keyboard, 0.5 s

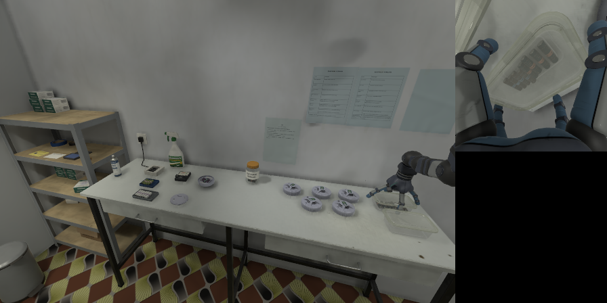R 814 648 836, 4 99 13, 29 -14 95, 141, tips 0 -76 147, 104 0 137, 0 81 147, -103 0 137. Base. Camera 693, -1 40 92, 100 2 0

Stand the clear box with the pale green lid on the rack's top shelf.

> x49 thumb 0 21 1 index -21 0 11 middle 0 -19 2 ring 21 0 10
